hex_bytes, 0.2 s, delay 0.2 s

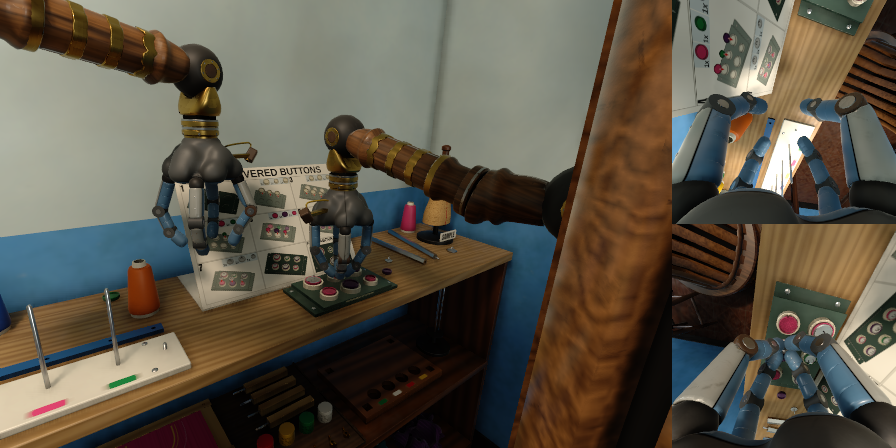R 22 317 709, 1 100 1, -11 -1 99, 8, tips 0 -12 178, 15 -1 179, 0 15 179, -15 0 179. L -227 222 617, 0 100 0, 99 0 15, 70, tips 0 45 179, 45 0 179, 0 -45 179, -45 0 179. Base. Camera 392, 1 29 96, 100 -4 0

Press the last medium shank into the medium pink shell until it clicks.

80A7FE87C800800800FFF8008008008008008008008008008008008008028047FF800800800A49800800800800800800800800800800800800800800800
